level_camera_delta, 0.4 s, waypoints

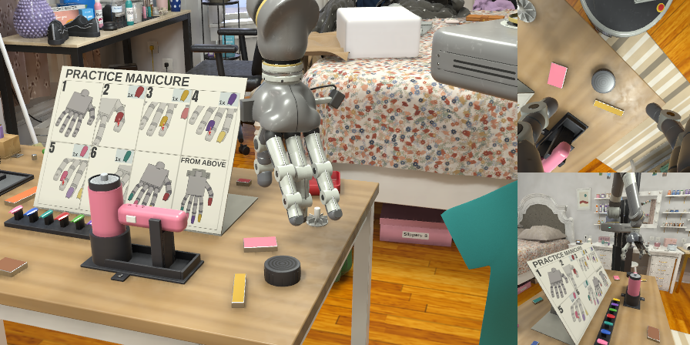R 28 405 999, -1 100 0, 35 0 -94, 124, tips 0 -76 176, 30 122 160, 0 71 178, -30 124 157. Base. Camera 558, -1 35 94, 100 2 0

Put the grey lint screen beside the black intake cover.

R500469500499531499473t500511500i500504496m500481500r500500501 B500500500
